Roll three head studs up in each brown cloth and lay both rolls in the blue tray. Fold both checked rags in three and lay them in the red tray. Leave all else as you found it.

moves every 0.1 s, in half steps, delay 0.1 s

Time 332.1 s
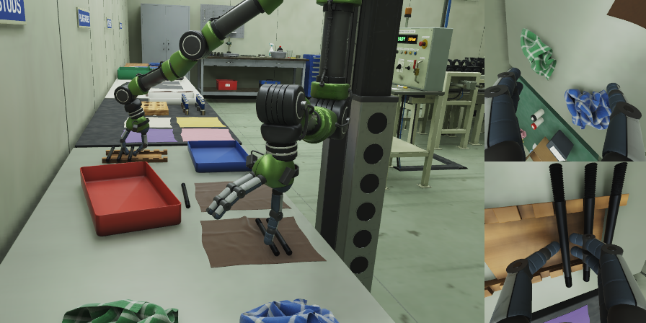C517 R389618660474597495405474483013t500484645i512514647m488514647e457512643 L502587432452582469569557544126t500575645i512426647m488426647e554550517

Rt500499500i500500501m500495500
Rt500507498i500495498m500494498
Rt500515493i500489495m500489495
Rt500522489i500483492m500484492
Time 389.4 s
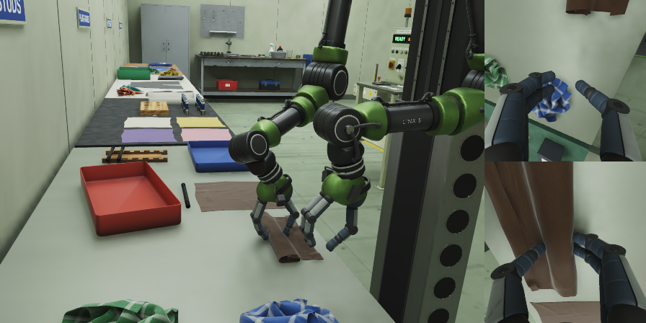C517 R521620495500600500402500478041t500461646i512519647m488519647e557530550 L541597440467594493592534521031t500524646i512477646m488477646e626523461

Rt500501500i500493499m500493499
Rt500501500i500493499m500493499
Rt500501500i500493499m500492499
Rt500501500i500492499m500492499
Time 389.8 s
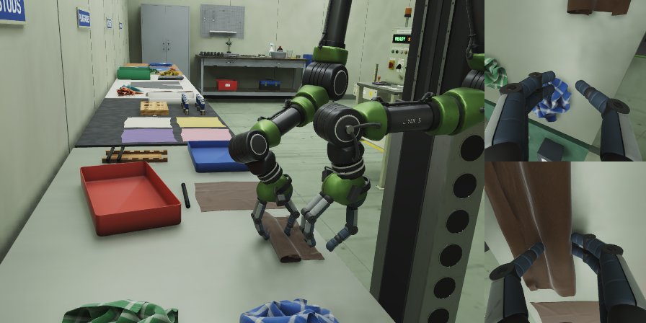C517 R521620495500600500402500478041t500458646i512516648m488516648e557530550 L541597440467594493592534521031t500524646i512477646m488477646e626523461

Rt500501500i500492499m500497499
Rt500501500i500492499
Rt500506499i500494497m500493497
Rt500515498i500487494m500487495
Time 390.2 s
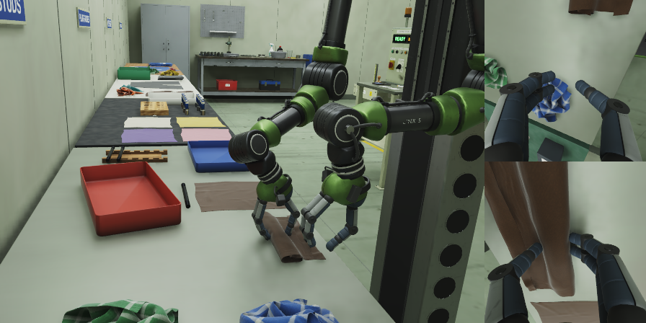C517 R521620495500600500402500478041t500456646i512513648m488514647e557530550 L541597440467594493592534521031t500524646i512477646m488477646e626523461

Rt500524496i500482491m500481492
Rt500526495i500480491m500480491
hold
Rt500520497i500484493m500484493
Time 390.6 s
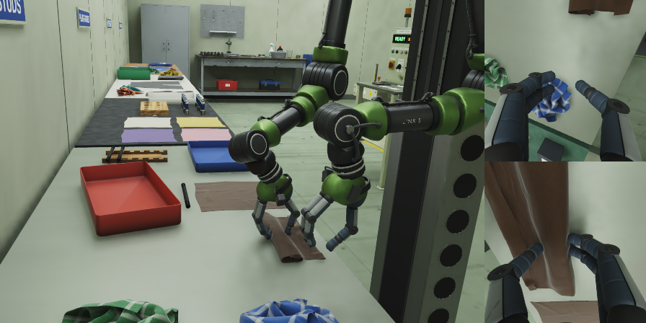C517 R521620495500600500402500478037t500458645i512512647m488512647e557530550 L541597440467594493592534521031t500524646i512477646m488477646e626523461

Rt500514499i500487495m500487495
Rt500510500i500491497m500490497
Rt500505501i500494498m500493498
hold
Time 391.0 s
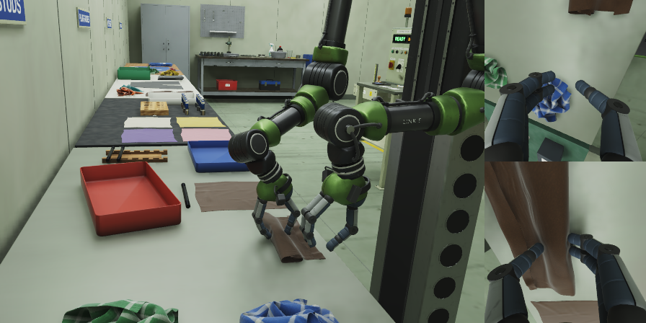C517 R521620495501600500402501478037t500458645i512512647m488513647e557530550 L541597440467594493592534521031t500524646i512477646m488477646e626523461

Rt500506500
hold
hold
R501500503
R503496503499500502500
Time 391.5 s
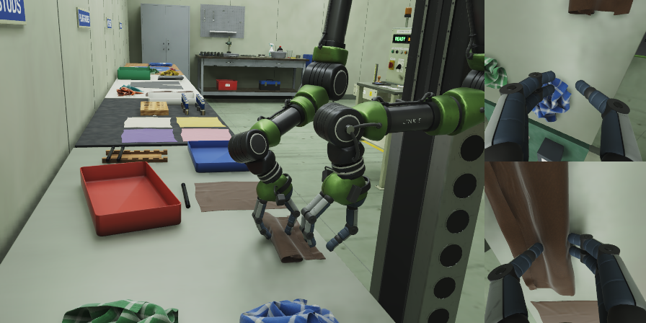C517 R521620495500600500402501478038t500457645i512512647m488512647e557530550 L541597440467594493592534521031t500524646i512477646m488477646e626523461

R503492503499500504500
R504490501
R504488501499502504500
R502488501t500505500i500495499m500494498
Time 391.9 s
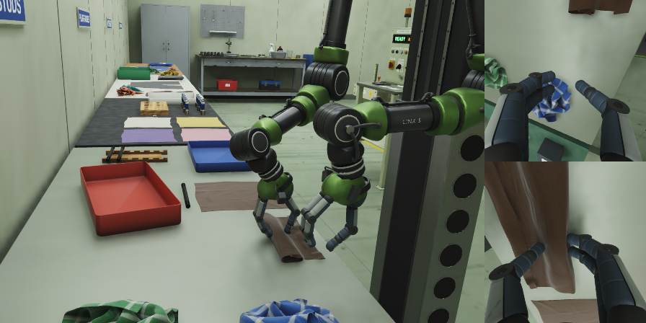C517 R521618496499600500402499478031t500461645i512509646m488509646e558530552 L541597440467594493592534521031t500524646i512477646m488477646e626523461

R502490501t500505500i500495499m500494498
R502494501499500502500t500506500i500495499m500494499
Rt500506499i500495499m500494499
Rt500507499i500494499m500494499
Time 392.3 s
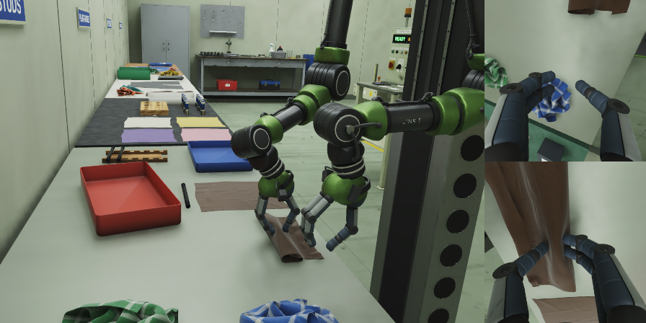C517 R521617496498600499402498479019t500467645i512503645m488504645e559530552 L541597440467594493592534521031t500524646i512477646m488477646e626523461

Rt500507499i500494499m500493498
Rt500507499i500494499m500493498
Rt500507498i500494498m500493498
Rt500507498i500494498m500494498
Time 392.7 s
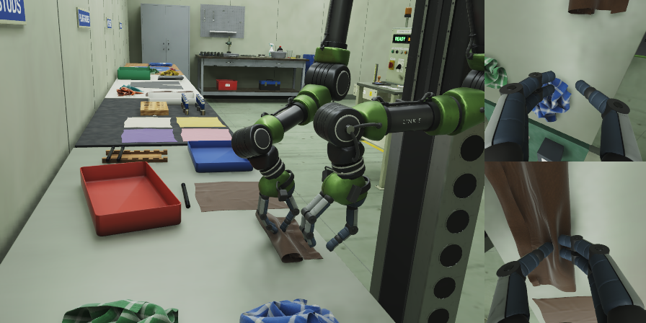C517 R522617496498600499402498479004t500475643i512497644m488496643e559530552 L541597440467594493592534521031t500524646i512477646m488477646e626523461

Rt500507499i500494499m500495499
Rt500506499i500495499m500496499
Rt500506499i500495498
Rt500507498m500496498
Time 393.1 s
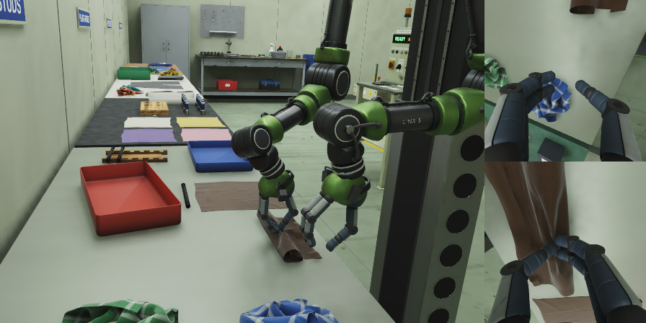C517 R521617496498600499402498479000t500480643i512493644m488492643e559530552 L541597440467594493592534521031t500524646i512477646m488477646e626523461

Rt500508498i500495497
Rt500508497i500494496m500495497
Rt500509497
Rt500510497i500493496m500494497
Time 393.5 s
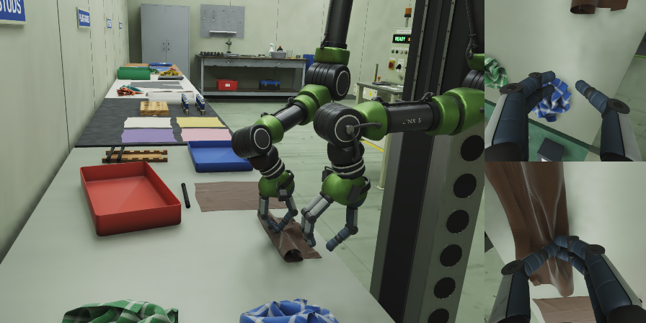C517 R521617496498600499402498479000t500481643i512493643m488492643e559530552 L541597440467594493592534521031t500524646i512477646m488477646e626523461

Rt500510496m500493496
Rt500511496i500492495
Rt500512496i500491495m500492495
Rt500512495
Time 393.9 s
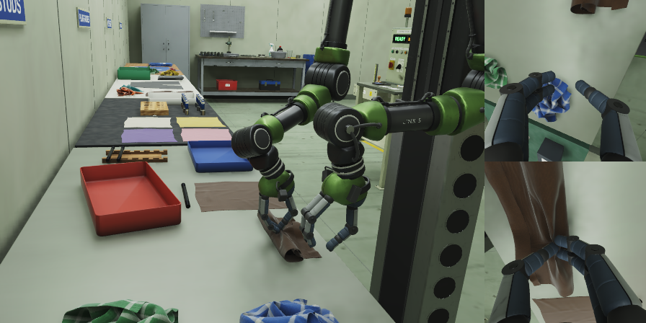C517 R522617496498600499402498479000t500482643i512493643m488492643e559530552 L541597440467594493592534521031t500524646i512477646m488477646e626523461

Rt500511496i500494496m500494496
Rt500504499i500507501m500508501
Rt500496502i500522503m500522503
Rt500491503i500526503m500527504
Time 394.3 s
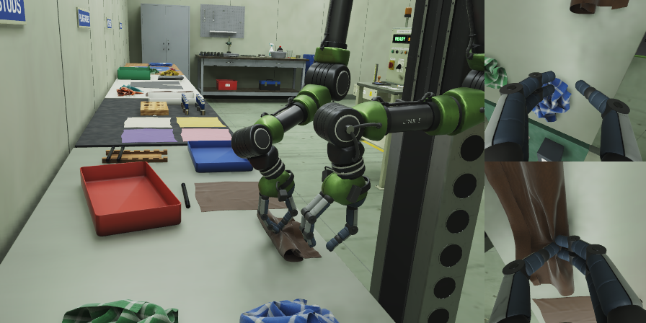C517 R522617496498600499402498479000t500483643i512500644m488500644e559530552 L541597440467594493592534521031t500524646i512477646m488477646e626523461

Ri500522502
Rt500493502i500516501m500516501
Rt500495501
Rt500495501m500505500
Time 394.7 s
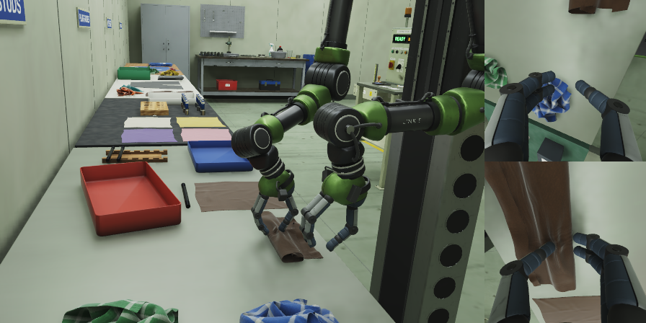C517 R522617496498600499402498479030t500475645i512522646m488522647e559530552 L541597440467594493592534521031t500524646i512477646m488477646e626523461

hold
Rt500497501
hold
hold
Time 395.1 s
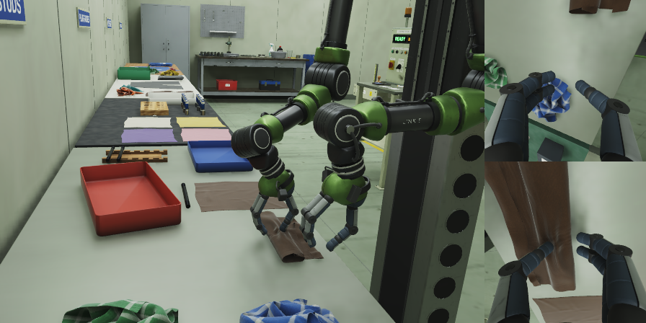C517 R521617496498600500402498479035t500473645i512525647m488525647e559530552 L541597440467594493592534521031t500524646i512477646m488477646e626523461

R500500500
R500494500t500499501
R500486500501500504500
R502478501500500506500
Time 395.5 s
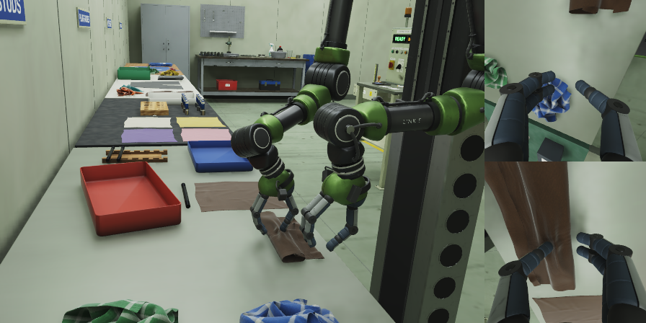C517 R521617495498600500402498479036t500472646i512525647m488525647e559530552 L541597440467594493592534521031t500524646i512477646m488477646e626523461

R503472503499500510500t500502500
R504472506496498511500t500502499
R505474510494496513500t500502499
R506478519495496515500
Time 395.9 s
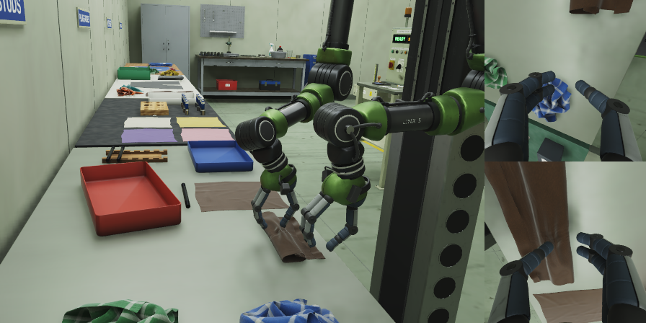C517 R522612496492600498403492478034t500473646i512525647m488525647e562531556 L541597440467594493592534521031t500524646i512477646m488477646e626523461

R506482527494496519500
R508484540494494523500
R506486544494494525500
R507486542494494523500
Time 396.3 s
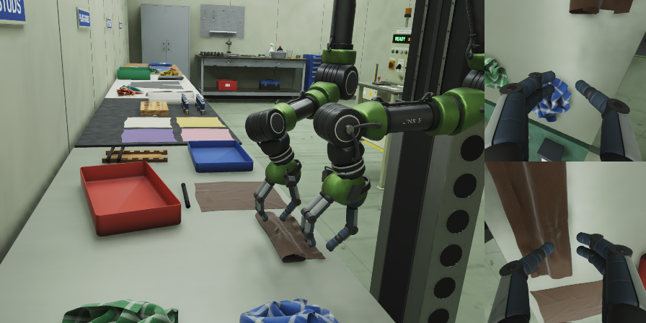C517 R522610500483598495404483476034t500474645i512525647m488525647e567531562 L541597440467594493592534521031t500524646i512477646m488477646e626523461

R506490534496496520500
hold
R501496511
hold
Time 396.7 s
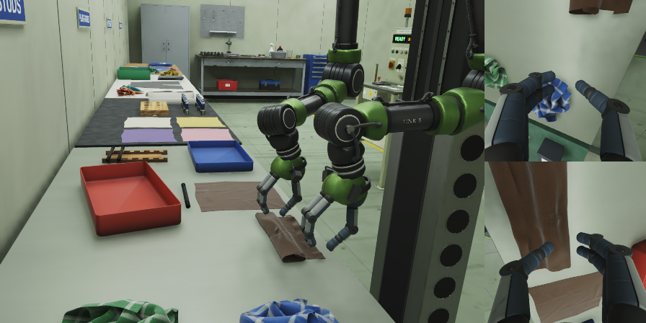C517 R523608505474596492407473475034t500474645i512525647m488525647e573530569 L541597440467594493592534521031t500524646i512477646m488477646e626523461

hold
hold
hold
R509504511501500496500 L494506517503500499500
R519508525504502493500 L491512535505500497500
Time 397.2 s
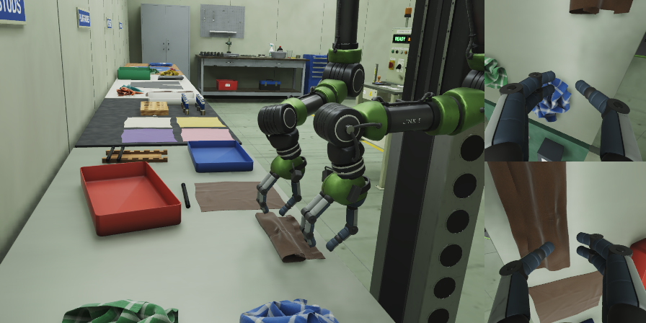C517 R522608505473596492407472475034t500474645i512525647m488525647e574530570 L541597440467594493592534521031t500524646i512477646m488477646e626523461

R530516542506502487500 L488522563506500494500
R539518553508504484500 L489528583508500490500
R544520557506504481500 L494532595509500486500
R545516555506504481500 L502534597509500484500
